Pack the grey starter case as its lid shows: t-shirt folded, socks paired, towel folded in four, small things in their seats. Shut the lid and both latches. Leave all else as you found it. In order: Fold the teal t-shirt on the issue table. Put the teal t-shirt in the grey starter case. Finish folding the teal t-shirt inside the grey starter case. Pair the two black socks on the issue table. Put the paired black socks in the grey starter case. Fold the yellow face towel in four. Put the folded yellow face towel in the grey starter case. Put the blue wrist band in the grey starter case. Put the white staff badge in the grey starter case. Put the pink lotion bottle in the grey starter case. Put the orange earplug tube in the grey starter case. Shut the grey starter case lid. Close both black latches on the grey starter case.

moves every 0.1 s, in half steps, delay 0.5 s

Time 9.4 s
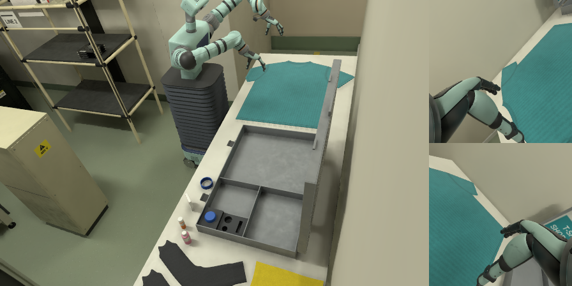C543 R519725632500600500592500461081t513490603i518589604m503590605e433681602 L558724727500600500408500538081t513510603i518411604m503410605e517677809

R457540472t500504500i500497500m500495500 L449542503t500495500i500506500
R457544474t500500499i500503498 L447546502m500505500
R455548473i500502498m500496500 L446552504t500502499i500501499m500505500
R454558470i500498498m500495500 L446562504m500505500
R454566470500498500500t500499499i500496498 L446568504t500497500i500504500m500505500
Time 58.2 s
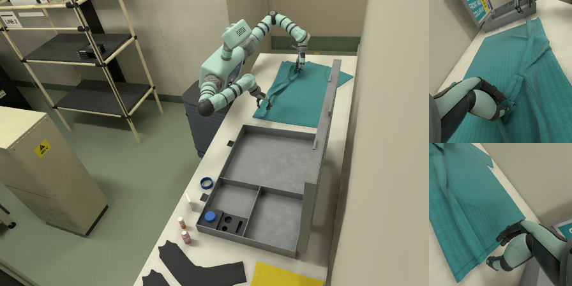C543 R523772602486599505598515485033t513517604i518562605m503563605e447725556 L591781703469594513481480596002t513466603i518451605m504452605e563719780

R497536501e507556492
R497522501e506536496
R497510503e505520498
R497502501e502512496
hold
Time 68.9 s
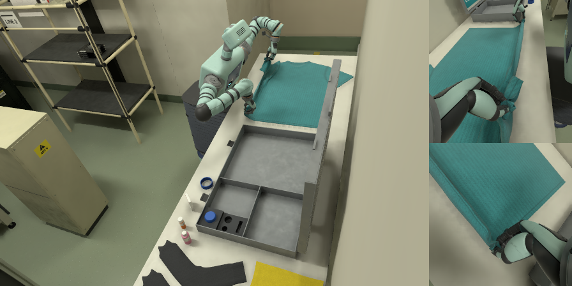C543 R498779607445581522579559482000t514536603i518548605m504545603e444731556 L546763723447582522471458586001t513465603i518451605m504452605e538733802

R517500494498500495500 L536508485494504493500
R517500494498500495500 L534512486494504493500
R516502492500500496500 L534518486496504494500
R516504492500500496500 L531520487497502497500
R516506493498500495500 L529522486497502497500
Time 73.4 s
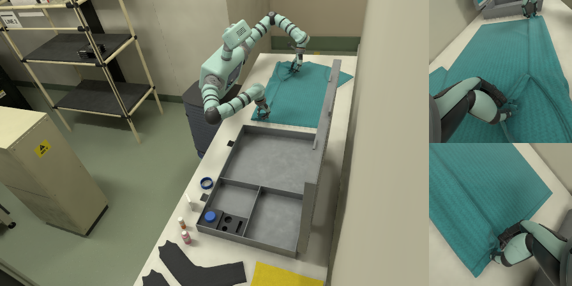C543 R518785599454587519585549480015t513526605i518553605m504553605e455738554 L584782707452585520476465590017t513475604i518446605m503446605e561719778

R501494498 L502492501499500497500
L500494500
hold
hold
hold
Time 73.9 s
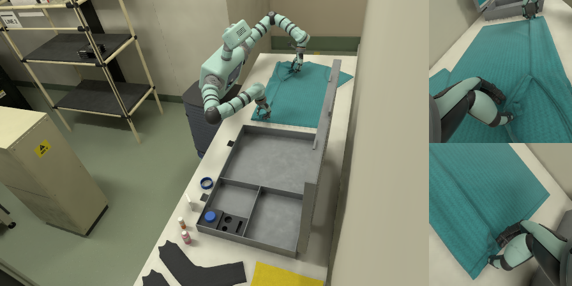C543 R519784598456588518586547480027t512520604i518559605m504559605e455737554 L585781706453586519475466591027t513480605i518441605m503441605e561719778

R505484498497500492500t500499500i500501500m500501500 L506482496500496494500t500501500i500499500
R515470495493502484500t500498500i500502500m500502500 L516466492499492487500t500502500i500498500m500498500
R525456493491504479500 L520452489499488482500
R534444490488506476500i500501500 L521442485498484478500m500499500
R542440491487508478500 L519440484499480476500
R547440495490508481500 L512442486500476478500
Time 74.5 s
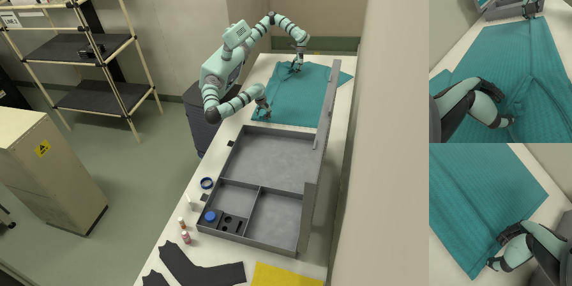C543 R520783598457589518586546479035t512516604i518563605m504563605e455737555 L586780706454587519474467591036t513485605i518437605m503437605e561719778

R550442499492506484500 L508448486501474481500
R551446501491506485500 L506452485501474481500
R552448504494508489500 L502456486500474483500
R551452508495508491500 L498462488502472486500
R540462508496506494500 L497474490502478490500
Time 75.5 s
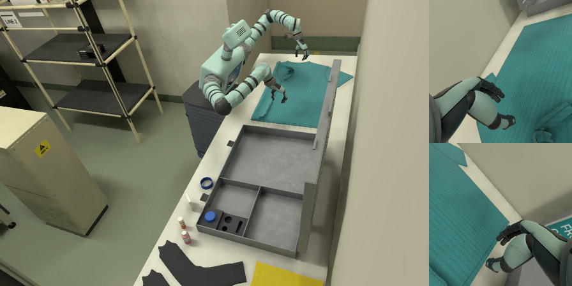C543 R545757596486599505592515464038t512514604i518565605m504565605e470728558 L594756698482598507431482570039t512486605i518435605m503435605e558715780

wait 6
L499496502
L501496503501498498500
L504496506
L508494512499496497500
L513492516500492496500
L516492519500492496500
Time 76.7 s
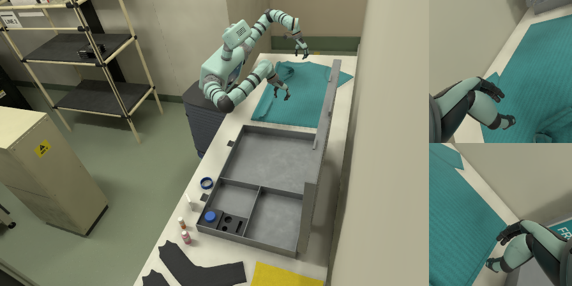C543 R548755596487599505592514463038t512514604i518565605m504565605e473726559 L594754697484598506427484567039t512486605i518435605m503435605e558714780

L519492523498492495500
L521492524496490494500e490502509
L523494524496490494500e493502508
L523494524495490496500e497508507
L523498524494490498500e499512508
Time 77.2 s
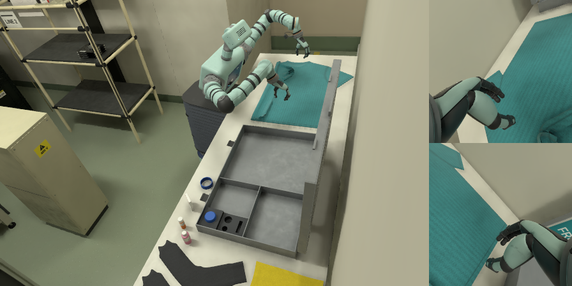C543 R548755596487599505592514463038t512514604i518565605m504565605e473726559 L597754700486599505424486564039t512486605i518435605m503435605e557715781

L526500521494490498500e501512507
L524502516494490498500e504512506
L522504509494492498500e511516505
L521506502494494500500e513516499
L519508495494496500500e517516494
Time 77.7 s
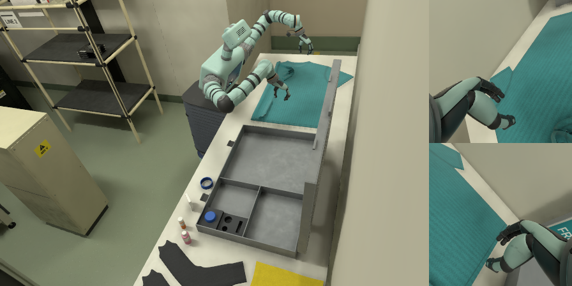C543 R548755596487599505592514463038t512514604i518565605m504565605e473726559 L604753706489599501419491557039t512486605i518435605m503435605e556718785

L515510489494498500500e519516490
L511508483e522518489
L510508476498504499500e529520482
L508506469499506497500e531518478
L506502464499506497500e529510475
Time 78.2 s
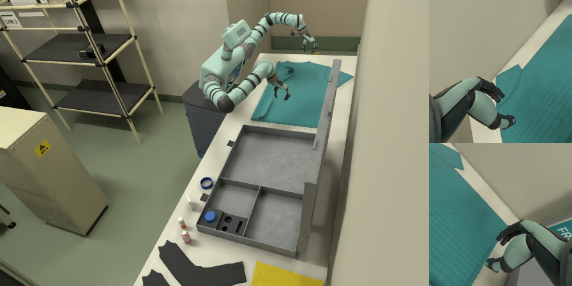C543 R548754596487599505592514462038t512514604i518565605m504565605e473726559 L610754709491599495415495552039t512486605i518435605m503435605e557724786

L504498463501506498500e529502471
L502496464502506496500e527498470
L501494466502506494500e523492470
L499490470505506493500e520488472
L499488471505504493500e518486473
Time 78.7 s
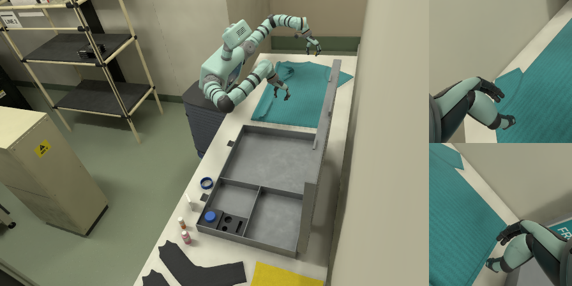C543 R548755596487599505592514462038t512514604i518565605m504565605e473726559 L615758702490599491415497553039t512486605i518435605m503435605e563726783

L499488476505504493500e515484474
L499488482505504493500e512484477
L499488487505504493500e508484481
L498488488504502495500e506486485
L499490493503500497500e508494486
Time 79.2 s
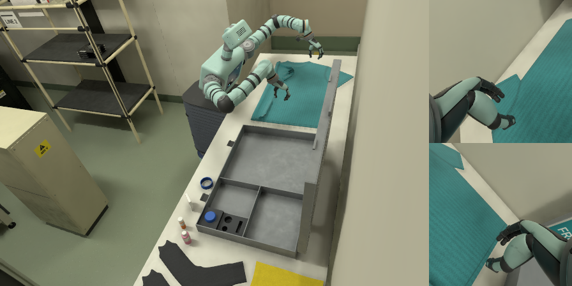C543 R548755596487599505592514462038t512514604i518565605m504565605e473726559 L617757693493600494418498558039t512486605i518435605m503435605e569725776

L500492496e507496488
L499496497501502498500e503494493
Le502496494
hold
L497496501
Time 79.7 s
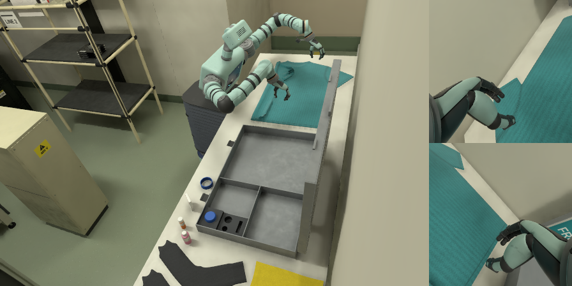C543 R548755596487599505592514462038t512514604i518565605m504565605e473726559 L617755688499600499420500560039t512486605i518435605m503435605e570720771

hold
R504498495499500497500 L503498499
R523500486 L516500493
R542504476499500497500 L531506487t500499500i500501500m500501500
R562510465498500495500 L549514481499498497500
R573516458497500492500 L559520477t500498500
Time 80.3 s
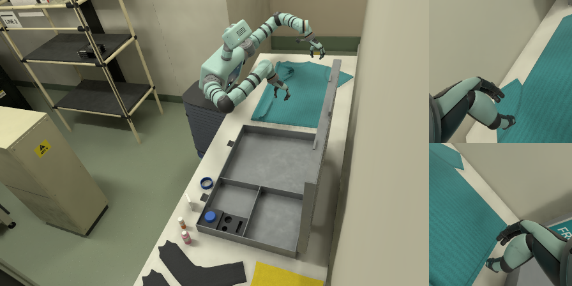C543 R548755596487599505592514463038t512514604i518565605m504565605e473726559 L617755687500600500421500561039t512486605i518435605m503435605e570719770

R574524457497500492500 L560526475499500497500t500499500i500501500m500501500
R571530458497500492500e538520513 L562530475498500495500i500501500
R570534460497500492500e541520517 L562536475
R570540461499500493500e542518519 L563540474500500496500
R567546462499500493500e543522522 L563544472498500495500
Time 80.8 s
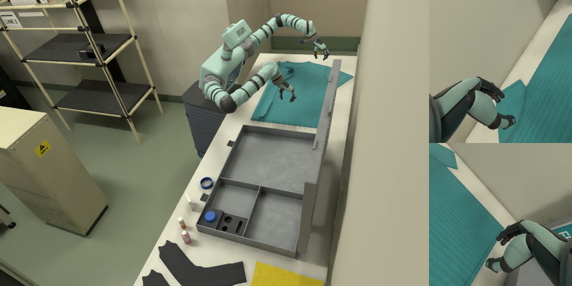C543 R557756591489599504592512462038t512514604i518565605m504565605e478728561 L625757684500600500420500560038t512486605i518435605m503436605e574720766

R562552465 L561552473498500495500
R554562468498500495500 L558556474
R543564474 L550556477500500496500
R531550482 L535544482
R517530490 L519526490
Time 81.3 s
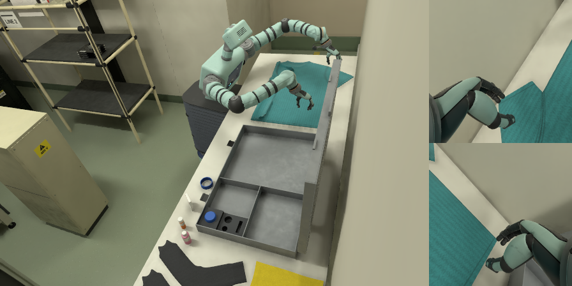C543 R578765579493600503592507462039t512514604i518565605m504565605e488732565 L642766677502600499420502561036t513485605i518437605m503437605e581726753

R504512495 L506508496
hold
hold
hold
hold
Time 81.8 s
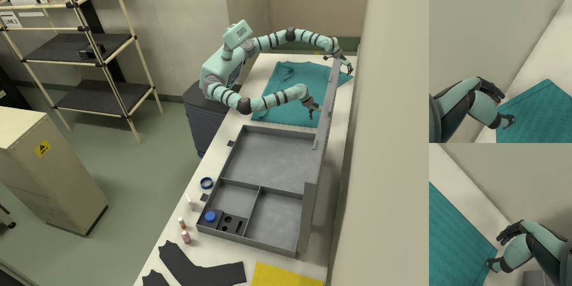C543 R592782571496600502593505462039t512514604i518565605m504565605e498741570 L658782670503600499421504561036t513485605i518437605m503437605e586735739

hold
R497496501
hold
hold
R497500501 L497500501500502500500
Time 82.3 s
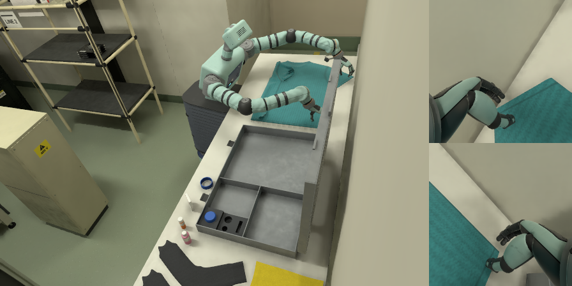C543 R593783570496600502593504462039t512514604i518565605m504565605e498742571 L659783670504600498421504561036t513485605i518437605m503437605e586737738

R500504500 L498504499500506500500
R500508500 L501508498501508503500
R498510499 L501510498500508504500
R498512499 L499510497502508505500
R498512499 L498512499503506503500
R497512501 L498510499501502503500
R499510502 L498510499501502503500
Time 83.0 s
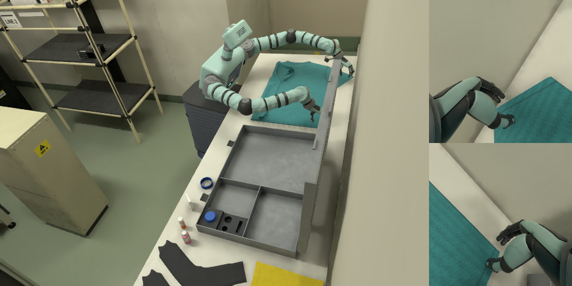C543 R593784570497600502593504462039t512514604i518565605m504565605e498742571 L659784670504600498422504562036t513485605i518437605m503437605e586737738

R497508501501500503500 L496508500501500503500
R497506501 L497504503
hold
hold
hold
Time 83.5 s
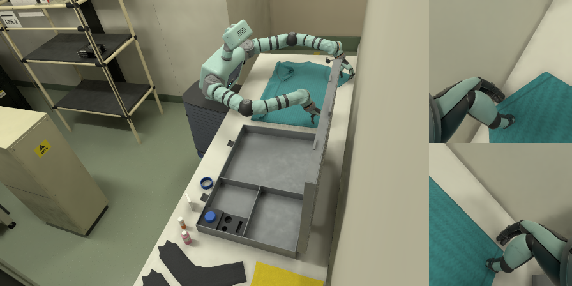C543 R594788570496600502593504462039t512514604i518565605m504565605e499745571 L660788669500600500426500567036t513485605i518437605m503437605e587741734

R496504500t501502500i500499500 L496500500t500496500i500503500m500501500
R493504501t501508499i500495500m500498500 L495500502t501488498i500508499m500504499
R492504503t501515497i500491499m500496499 L494500504t502480495i500513497m500507498
R490504503t501514497i500489498m500495499 L494498504t502479494i500514496m500508498
Rt501517495i500486497m500493498 L494498504t501485495i500510497m500507499
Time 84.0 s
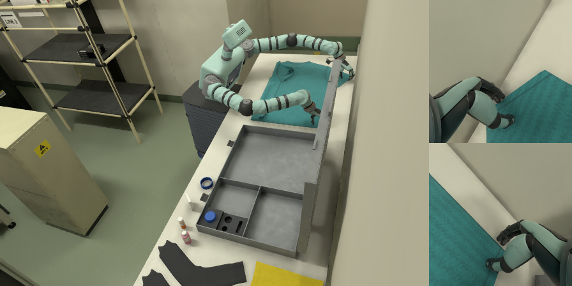C543 R594789570496600502593504462039t512514604i518565605m504565605e499745572 L660790669499600500426499567036t513485605i518437605m503437605e587741732

R493502501500500500500t501514496i500489498m500493499 L493496501i499506499m500505500
R490500503i500492498m500494499 L493496501t500494498i499505499m500504500
Rt501506499i499495499m500495500 L492496503i500506499m500504500
R493498501t501506498i499494499m500495500 L492496503t501493498i500507498m500504500
R493498501t500507498i500493499 L494496504t501492498i500508498
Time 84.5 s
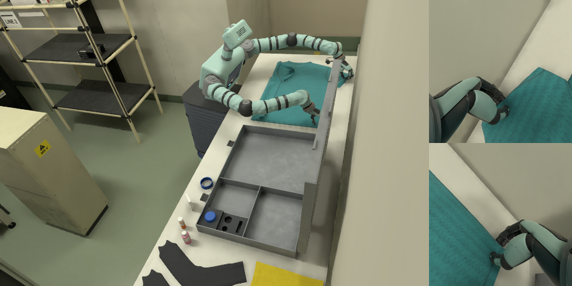C543 R593790570496600502592504462019t513528602i518557604m504561604e499745571 L659790670499600500426499567005t514465600i518451602m503445603e587741734

R493498501t501508498i500492498m500496500 L494496504t501491497i499509497m500504499
R493500501t501509497i500491497m500496499 Lt501491497
R492500503t501510496i499490497m500495499 L493498501t501490496i500511496m500504499
R492500503t501510496 L492498503t501489496
R493500501498500499500t501511496 Li500512496
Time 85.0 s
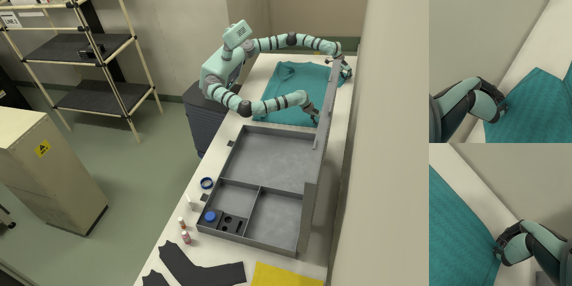C543 R592790571496600502592504462002t514536600i517550603m504552603e497745570 L658790670499600500426499567000t514463600i518452603m503451603e587741735

R493500501i500489496m500495498 L495498502t501488495m501503499
R493500501t501512495i500488496 L493498501i499513495m501504499
R493500501 L494498504
Li498513495
Rt501513494m500495498
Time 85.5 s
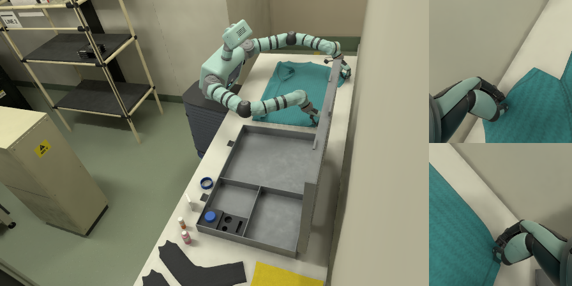C543 R591790571496600502592504462001t514537601i517550604m504550604e496745569 L657790671499600500426499567000t514463601i518451604m503453603e587741737

hold
Lt501487494m500504499
hold
Ri499487495
L496494500t501486494i500514494
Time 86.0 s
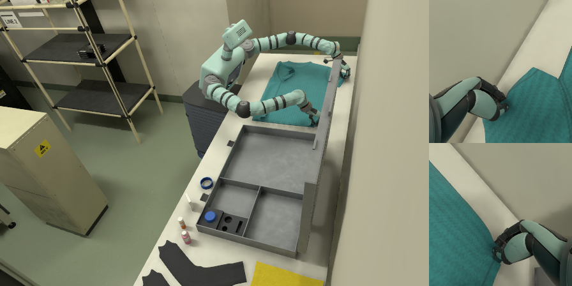C543 R590790572497600501592503462000t514537602i518550605m503549604e495745568 L657790672499600500426499567000t514463602i518452605m504454603e586740738

R496494500501500498500 L493482501
R491484501500500496500 L490468504499502497500
R488474504499500493500 L483452506498502495500t501486494m500504498
R485468505497500492500 L477442510498500495500e494468521
R483468504497500492500 L471440512498500495500
R481470503497500492500 L469444513499500493500
R481476505497500492500 L466450514499500493500t501486493m500504498
R481478505497500492500 L462452515496500494500
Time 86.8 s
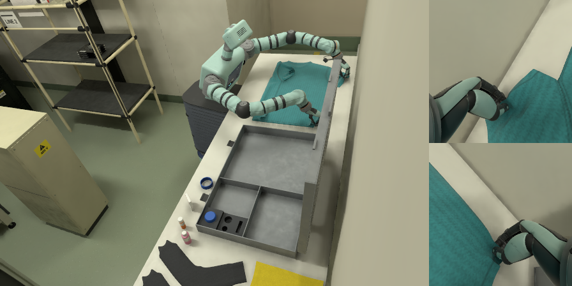C543 R589789572498600501592503462000t514537602i517549605m503548604e494745568 L656788672499600500426499567000t514463602i519452605m504455604e586739740

R478480506497500492500 L458454518496500494500
R477480508497500492500 L454456518498500495500
R478482506499500493500 L451460519498500495500
R478486506499500493500 L449466520498500495500
R477488508497500492500 L448470522498500495500
